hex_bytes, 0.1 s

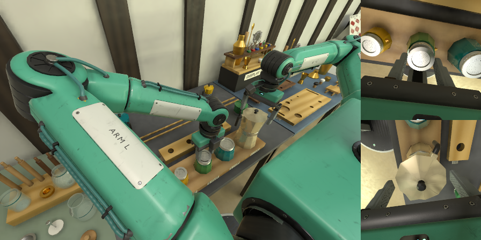R 308 424 503, -1 100 0, -63 -1 77, 110. L 94 509 366, -1 100 -1, 85 1 53, 52. Base. Camera 619, 0 68 74, 100 0 0

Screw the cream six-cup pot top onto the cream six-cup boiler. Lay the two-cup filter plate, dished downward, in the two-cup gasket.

8047FD7EB8028015C60038008008008008008009A0800800800
